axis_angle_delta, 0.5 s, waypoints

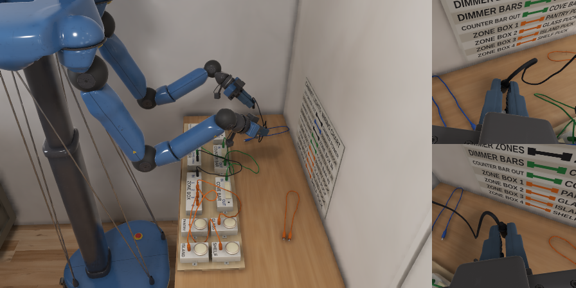R 666 -134 261, 75 36 -55, 44 -90 2, 10. L 671 84 260, 69 -44 -58, -60 -80 -10, 10. Base. Camera 279 -1239 1059, 14 79 -60, 98 -17 1

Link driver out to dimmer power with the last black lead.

right position: 0.0 -0.2 0.0; rotation: 0.95 -0.28 0.13 0.1; gripper: 0.0
left position: 0.0 -0.1 0.0; rotation: 0.97 -0.19 0.17 0.1; gripper: 0.0
base: -4.3 8.1 2.6
